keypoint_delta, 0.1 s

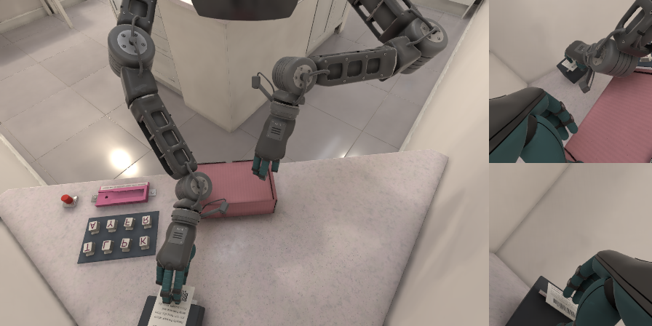R -146 584 60, -12 72 -68, -11 -69 -71, 34, tips 15 22 124, 23 71 126, 6 71 125, -10 40 66. L 51 505 332, 0 100 -1, 36 1 93, 36, tips 14 -21 124, 24 -73 125, 6 -73 125, -10 -41 66. Base. Camera 666, 0 83 55, 100 0 0

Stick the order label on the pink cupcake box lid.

R500500500500497497501503503t500503500i500497500m500497500r500500500 L500500500501500504498500496t500500500i500500500m500500500r500500500 B500500500
